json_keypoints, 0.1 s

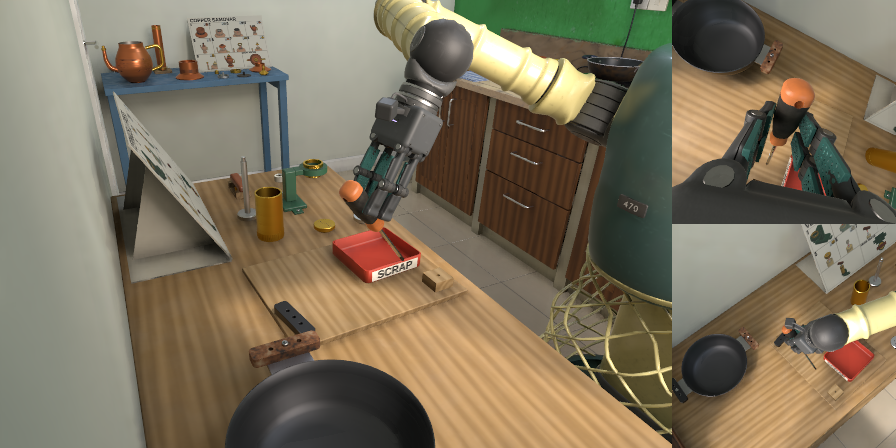R 772 -15 221, 48 8 -88, 18 -98 1, 33. Base. Camera 1088 576 531, -36 -81 -46, -92 40 0
{"arm": {"points": [714.3, -24.2, 325.6, 766.8, 10.7, 220.2, 776.3, -40.9, 220.9]}, "base": [0.0, 0.0, 0.000]}

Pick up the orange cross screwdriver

{"arm": {"points": [666.5, -34.1, 326.7, 725.9, 3.9, 229.1, 734.2, -14.3, 229.1]}, "base": [-0.2, 0.0, 0.000]}
